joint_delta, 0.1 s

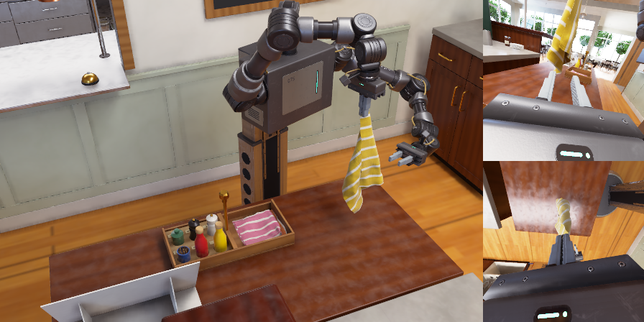R joints 147 2 -128 79 -71 62 68, 515 -98 464, 0 0 -100, -100 1 0, 2. L joints 53 49 -82 93 3 49 60, 513 129 167, 3 -99 13, -100 -3 0, 31. Torso joints 767. Base. Camera 1402 -1243 1272, -66 48 -57, 61 79 -4

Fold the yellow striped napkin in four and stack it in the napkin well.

R501500501501499500501502 L500501500501500500500500 B500500434
